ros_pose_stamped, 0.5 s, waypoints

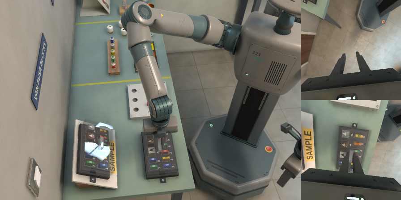R 589 -271 77, 0 0 -100, -57 82 0, 13. L 577 197 218, 0 0 -100, -94 35 0, 42. Camera 1183 17 1174, -55 -31 -77, -48 88 -1
right_pose: {position: {x: 0.5894, y: -0.2710, z: 0.0770}, orientation: {x: -0.299, y: 0.954, z: 0.000, w: 0.000}}
right_gripper: {position: 0.0135}
left_pose: {position: {x: 0.5768, y: 0.1965, z: 0.2177}, orientation: {x: -0.568, y: 0.823, z: 0.002, w: 0.000}}
left_gripper: {position: 0.0417}

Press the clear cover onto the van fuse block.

right_pose: {position: {x: 0.5892, y: -0.2712, z: 0.0780}, orientation: {x: -0.299, y: 0.954, z: 0.001, w: 0.000}}
right_gripper: {position: 0.0425}
left_pose: {position: {x: 0.5773, y: 0.1970, z: 0.2171}, orientation: {x: -0.568, y: 0.823, z: 0.002, w: 0.000}}
